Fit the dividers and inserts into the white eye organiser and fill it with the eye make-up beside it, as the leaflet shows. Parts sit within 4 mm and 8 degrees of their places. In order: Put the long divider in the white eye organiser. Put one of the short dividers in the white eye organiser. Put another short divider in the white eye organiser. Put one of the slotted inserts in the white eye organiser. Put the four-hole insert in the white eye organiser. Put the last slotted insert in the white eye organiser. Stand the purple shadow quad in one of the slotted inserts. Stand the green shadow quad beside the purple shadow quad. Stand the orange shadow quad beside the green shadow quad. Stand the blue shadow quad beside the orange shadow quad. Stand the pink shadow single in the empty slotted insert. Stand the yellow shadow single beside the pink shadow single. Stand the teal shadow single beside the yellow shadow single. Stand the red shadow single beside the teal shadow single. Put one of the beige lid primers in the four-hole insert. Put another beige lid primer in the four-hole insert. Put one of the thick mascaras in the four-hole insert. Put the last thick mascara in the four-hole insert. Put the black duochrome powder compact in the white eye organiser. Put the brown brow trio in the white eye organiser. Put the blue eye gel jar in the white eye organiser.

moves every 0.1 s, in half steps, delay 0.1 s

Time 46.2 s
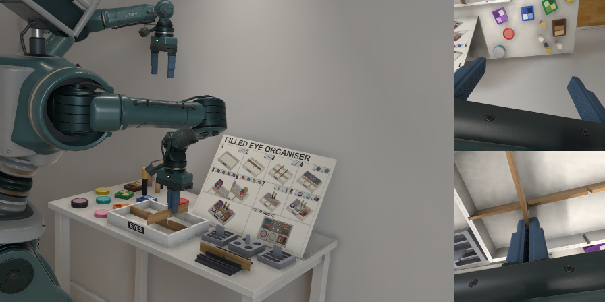C514 R464642617499600499421500561004e489555553 L443545689500600500443500582110e372509675

R500510500
R500508500
R498504501
R498502501
R501502502
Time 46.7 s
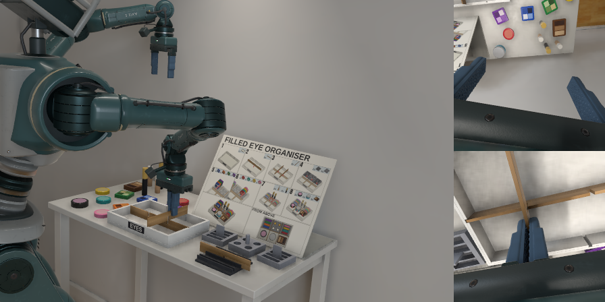C514 R463643617499600499421500561004e489556554 L443545689500600500443500582110e372509676

R503502501
R502502499
R503502497
R501502497
R497502499
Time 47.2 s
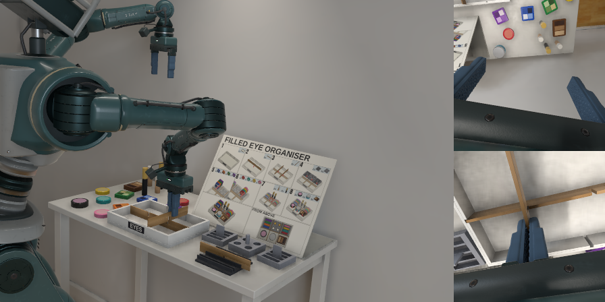C514 R464644617499600500421500561004e489556553 L443545689500600500443500582110e372509676

R497506499
R500510500
R501512502
R501510502
R498506501
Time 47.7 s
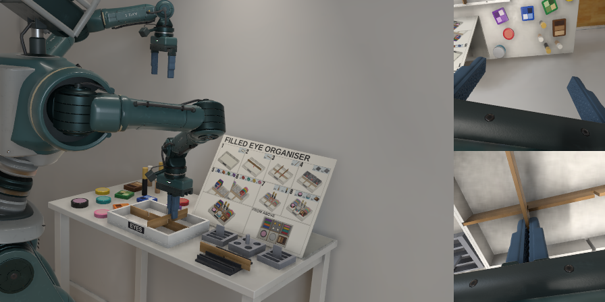C514 R464646617499600499421500561004e488557554 L443545689500600500443500582110e372509675

R498504501
hold
R503502501
R502502499
hold
